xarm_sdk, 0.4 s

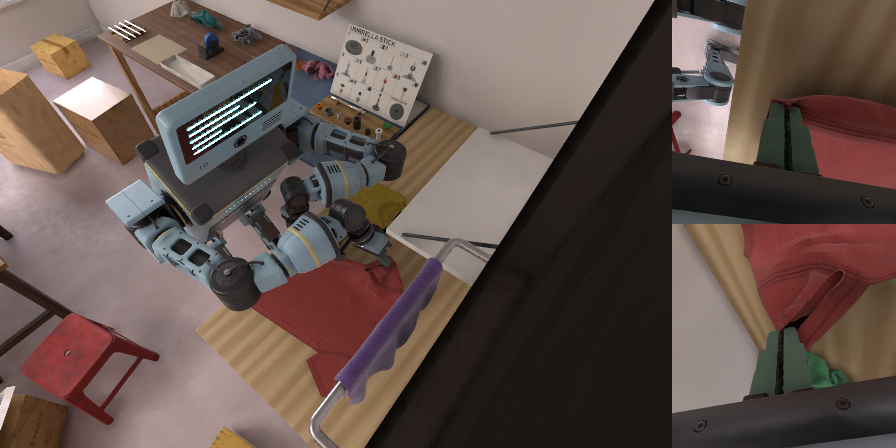R 568 138 945, 47 23 -86, -88 4 -47, 3. L 281 80 859, 0 0 -100, 99 10 0, 3. Base. Camera 848 -311 1854, -42 40 -81, 73 68 -4
right.set_servo_cartesian([568.4, 138.1, 944.8, -151.2, 12.6, -86.0])
right.set_gripper_position(22)
left.set_servo_cartesian([281.1, 80.5, 859.1, -179.8, 0.1, 95.8])
left.set_gripper_position(21)
base.move(0.0, 0.0, 0.0)

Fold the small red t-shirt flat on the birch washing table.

right.set_servo_cartesian([567.0, 151.0, 946.4, -149.9, 11.8, -84.9])
right.set_gripper_position(41)
left.set_servo_cartesian([279.5, 87.6, 859.8, -179.8, 0.0, 95.7])
left.set_gripper_position(42)
base.move(-0.2, 0.0, 0.0)
